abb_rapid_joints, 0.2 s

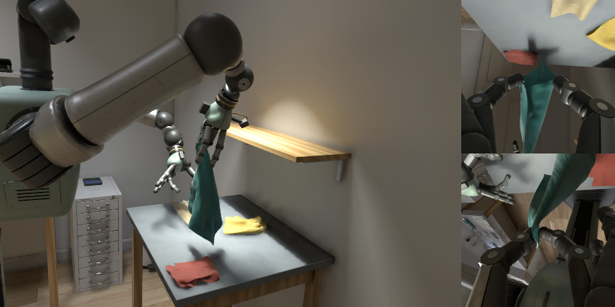R joints 128 22 -106 94 -57 55 -86, 469 33 362, -26 42 -87, -12 -91 -41, 0, tips 0 -8 146, 23 77 145, 0 7 148, -23 77 145. L joints 107 72 -119 107 -44 39 -43, 487 239 154, 1 -74 -67, 100 1 0, 37, tips 0 28 145, 23 -103 129, 0 -26 146, -23 -103 129. Torso joints 702. Base. Camera 136 -875 560, 42 88 -22, 91 -41 7
T_ROB_R: MoveAbsJ [127.6,22.1,-105.8,94.1,-56.5,55.1,-86.0], vmax, fine, tool0;
T_ROB_R: g_MoveTo 0.0;
T_ROB_R: Set_thumb [0.0,-8.2,145.9];
T_ROB_R: Set_index [23.0,77.1,144.8];
T_ROB_R: Set_middle [0.0,7.3,148.3];
T_ROB_R: Set_ring [-23.0,77.3,145.0];
T_ROB_L: MoveAbsJ [107.5,72.2,-119.2,107.4,-43.9,38.6,-43.1], vmax, fine, tool0;
T_ROB_L: g_MoveTo 36.9;
T_ROB_L: Set_thumb [0.0,28.2,144.5];
T_ROB_L: Set_index [23.0,-102.6,129.2];
T_ROB_L: Set_middle [0.0,-26.4,146.3];
T_ROB_L: Set_ring [-23.0,-103.0,128.9];
Set_torso [702.0];
Set_base [0.0,0.0,0.0];

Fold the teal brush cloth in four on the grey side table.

T_ROB_R: MoveAbsJ [131.1,19.1,-108.2,94.1,-56.9,55.4,-92.5], vmax, fine, tool0;
T_ROB_R: Set_thumb [0.0,19.9,128.7];
T_ROB_R: Set_index [23.0,77.7,144.7];
T_ROB_R: Set_middle [0.0,-34.2,118.8];
T_ROB_R: Set_ring [-23.0,78.1,144.9];
T_ROB_L: g_MoveTo 37.2;
T_ROB_L: Set_thumb [0.0,28.2,144.4];
T_ROB_L: Set_index [23.0,-102.2,129.6];
T_ROB_L: Set_middle [0.0,-27.1,146.3];
T_ROB_L: Set_ring [-23.0,-102.2,129.6];
